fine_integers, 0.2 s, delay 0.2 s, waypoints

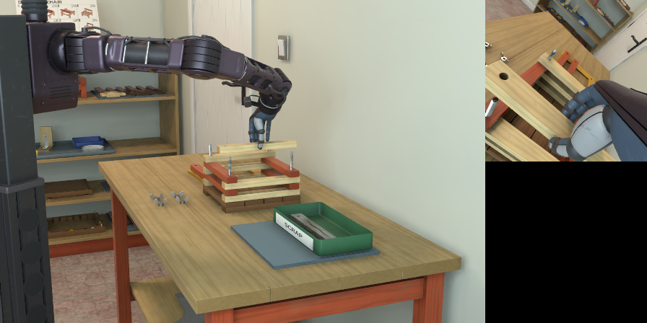R 438 -422 182, -2 0 -100, 57 82 -1, 25, tips 13 21 104, 17 59 105, 4 59 105, -11 59 102, -23 54 92. Base. Camera -1029 -1426 544, 79 57 -23, 58 -81 -1
43776,-42232,18183,-9293,-29802,24,2524,1286,2075,10425,1744,5852,10550,352,5866,10524,-1056,5888,10228,-2276,5375,9161,0,0,0

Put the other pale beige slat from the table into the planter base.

43942,-43395,17598,-9300,-29818,131,1136,1359,3632,9978,1704,5015,10352,317,5386,10410,-1034,5720,10217,-2275,5353,9157,-5,-5,-2
